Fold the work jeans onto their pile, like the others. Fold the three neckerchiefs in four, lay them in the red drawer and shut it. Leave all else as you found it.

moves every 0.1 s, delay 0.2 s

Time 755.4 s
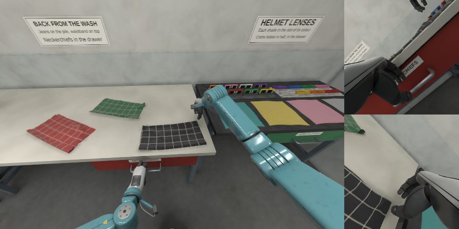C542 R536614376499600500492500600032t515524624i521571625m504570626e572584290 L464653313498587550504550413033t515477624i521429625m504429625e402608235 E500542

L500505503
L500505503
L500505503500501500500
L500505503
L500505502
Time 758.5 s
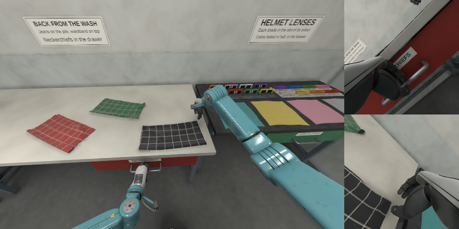C542 R536614376499600500492500600032t515524624i521571625m504570626e572584290 L464663318498587550503550413011t515466624i521439625m504440626e406610237 E500542

Lt500498500
Lt501493498i500505499m501505499
Lt502483493i499512496m500509497
Lt503473487i499518493m500512495
hold
Lt503474488m501512495
Li499517493
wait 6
L501499500
hold
hold
hold
hold
B499500500
B497500500
B496500500
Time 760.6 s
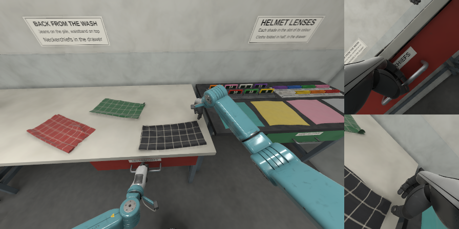C542 R536614376499600500492500600032t515524624i521571625m504570626e572584290 L464663318498587550503550413006t515461624i522441624m504441625e406610237 E500542

L501499498 B495500500
B494499500
B493499500
B493500500
B492500500
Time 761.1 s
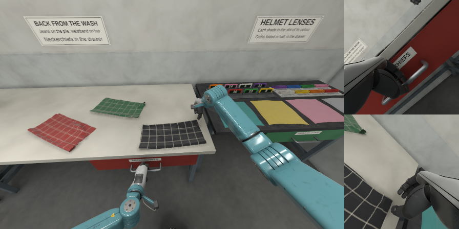C542 R536614376499600500492500600032t515524624i521571625m504570626e573584289 L464663318498587550503550413006t515461624i522440625m504440626e406610237 E500542

B491500500
B490499500
B489499501
B488499501
B488500500
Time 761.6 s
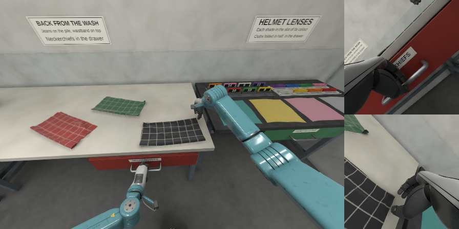C542 R536614376499600500492500600032t515524624i521571625m504570626e572584289 L464663318498587550503550413006t515461624i522440625m504440626e406610237 E500542

B487500500
L500499498 B486499500
B486499500
B486499500
B485499500
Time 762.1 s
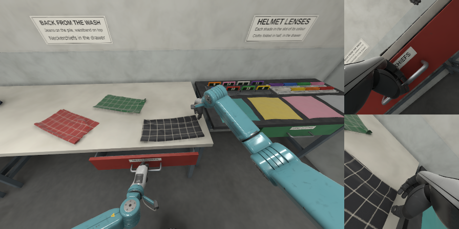C542 R536615376499600500492500600032t515524624i521571625m504570626e573584289 L465663318498587550503550413006t515461624i522440625m505440626e406610237 E500542

B484499501
B484500501
B483500500
B483499500
B483499500
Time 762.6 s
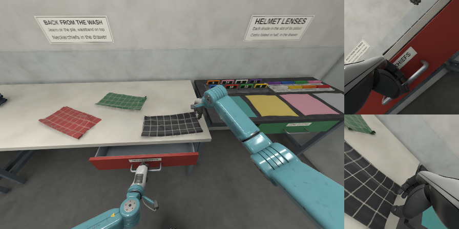C542 R536614376499600500492500600032t515524624i521571625m504570626e572584288 L465663318498587550503550413006t516461624i522440625m505440626e406610236 E500542

B483499500
B483499500
B483499501
B483499501
B483499500
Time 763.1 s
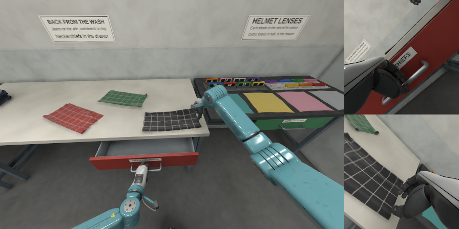C542 R536614376499600500492500600032t515524624i521571625m504570626e572584289 L465663318498587550503550413006t516461624i522440625m505440626e406610236 E500542

B483499500
B483500500
B484500500
B484499501
B484499501
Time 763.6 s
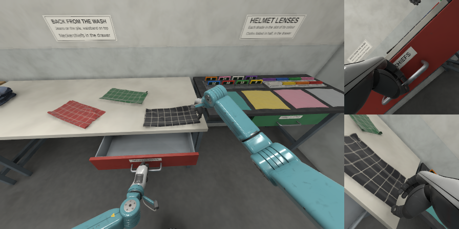C542 R536615376499600500492500600032t515524624i521571625m504570626e572584289 L465663318498587550503550413006t516461624i522440625m505440626e406610237 E500542

B485499500
B485499500
B486499500
B486500500
B487500500
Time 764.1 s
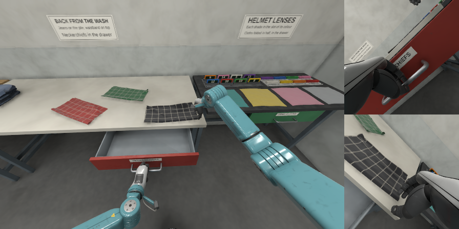C542 R536614376499600500492500600032t515524624i521571625m504570626e572584289 L465663318498587550503550413006t516461624i522440625m505440626e406610237 E500542

B487499501
B488499501
B489499500
B490500500
B491500500
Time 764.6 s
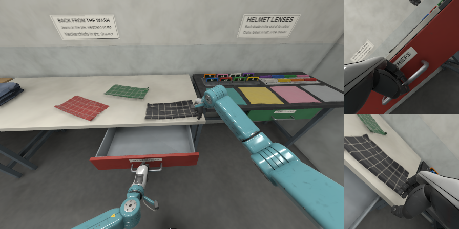C542 R536614376499600500492500600032t515524624i521571625m504570626e572584289 L465663318498587550503550413006t516461624i522440625m505440626e406610237 E500542

B492500500
B492499500
B493499500
B494500500
Li498516494m500512494 B495500500
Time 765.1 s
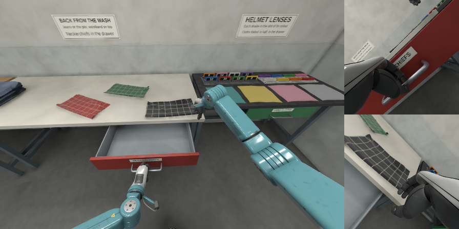C542 R536615376499600500492500600032t515524624i521571625m504570626e572584289 L465663318499587550503550413006t516461624i522440625m505440626e406610237 E500542

B496500500
hold
B499500500
hold
hold
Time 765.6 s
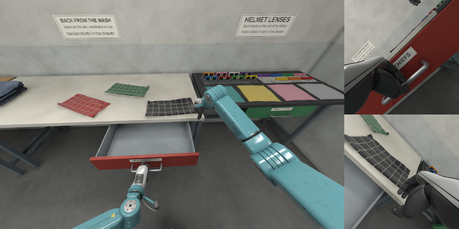C542 R536614376499600500492500600032t515524624i521571625m504570626e572584290 L465663318499587550503550413006t516461624i520440625m504440626e406610238 E500542

L500500500500500500500
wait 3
Lt503475489i500515494
Lt501488496i500507498m500505498
Lt500501500i499500500m500500501
Li500499500m500499500
Lt500501500i500498500m500498500
Lt500501500i500498500m500498499
Lt500503500i500497500m500497500
Lt500512500i500491500m500492500
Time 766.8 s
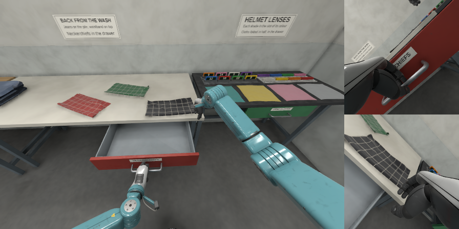C542 R536614376499600500492500600032t515524624i521571625m504570626e572584290 L465663318499587550503550413011t515464624i520438625m504438626e406610238 E500542

Li501492500
Li501495500
Li501499500
hold
hold
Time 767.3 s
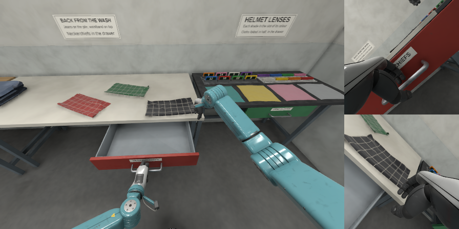C542 R536614376499600500492500600032t515524624i521571625m504570626e572584290 L465663318499587550503550413030t515476624i521430625m504430626e406610237 E500542

hold
R500500498500496500500t500499500m500501500 L500489492t500501500m500499499
R500500495500491500500t500498500i500501500m500502500 L501478486t500502500i500498500m500498499
R500500492500487500500 L500470485499502500500m500498500
R500500489500484499500t500497500i500503500m500502500 L500466489497504500500t500503500i500497500m500497500
R499500487500483499500 L498465495495507501500e477486507
R497500485500483500500t501498500m500502500 L496466498493510501500t500503500i500498500m500498500e474482514
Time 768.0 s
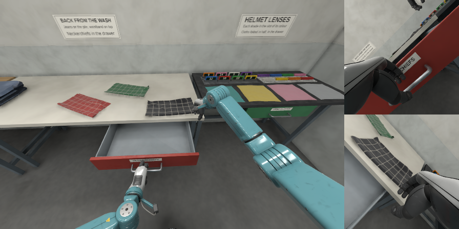C542 R536614373500600500478500598035t515522624i521571625m504572626e576585288 L465654313500587549501549413034t515478624i521428625m504428625e401607235 E500542

R497500484500483501500t501498500i500502500m500502500 L495467500493511501500i500498500m500498500e474480516
R496501483499483501500t500498500i500502500m500502499 L495468501492511501500t500503500i500498500m500497500
R496500482499483500500t500497500i500502500m500502499 L496472501492511501500i500498500
R495500481500483500500i500502500m500502500 L497475502493511501500t500503500i500498500m500498500
R494500481500483500500t500497500i500502500m500503500 L498480503493512501500i500498500m500498500
